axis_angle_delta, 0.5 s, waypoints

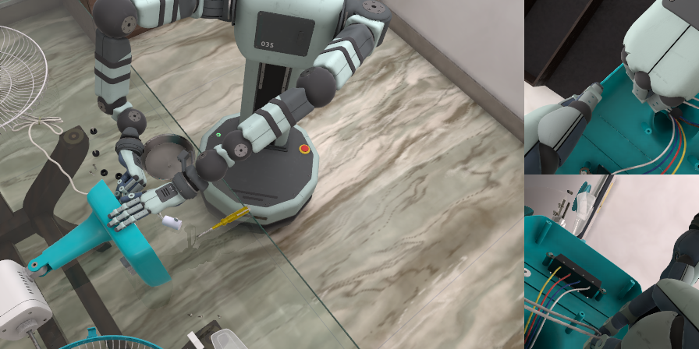R 606 -317 150, 87 -40 -29, 47 84 27, 0, tips 13 36 103, 14 44 105, 5 38 52, -8 36 46. L 639 -249 150, 35 -35 -87, -54 68 -49, 26, tips 47 -87 62, 22 -121 80, 3 -129 85, -15 -124 79. Camera 1059 -27 1133, -51 3 -86, -13 99 11

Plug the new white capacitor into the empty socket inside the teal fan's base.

right position: 1.3 -0.8 -0.4; rotation: 0.15 -0.38 0.91 1.2; thumb: 0.7 2.0 -1.0; index: 0.6 -2.6 -1.5; middle: 0.0 0.0 0.0; ring: 0.0 0.0 0.1
left position: -0.3 0.4 -2.6; rotation: 0.53 0.82 0.22 4.2; gripper: 2.0; thumb: 0.0 0.0 0.1; index: 0.0 0.6 0.7; middle: -0.1 0.4 0.5; ring: 0.1 1.5 1.5
